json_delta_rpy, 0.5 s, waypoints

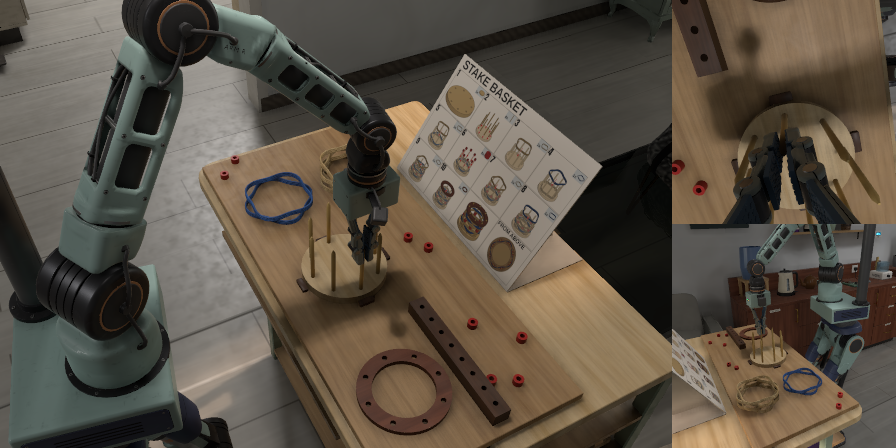R 456 146 966, 0 1 -100, -98 -20 0, 7. Base. Camera 164 -657 1874, 21 68 -70, 96 -29 0

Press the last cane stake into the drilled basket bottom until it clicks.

{"arm": {"position": {"x": -0.4, "y": -0.5, "z": -4.6}, "grip": 0.00}, "base": {"forward": -0.1, "left": 0.0, "turn_left": 0.0}}
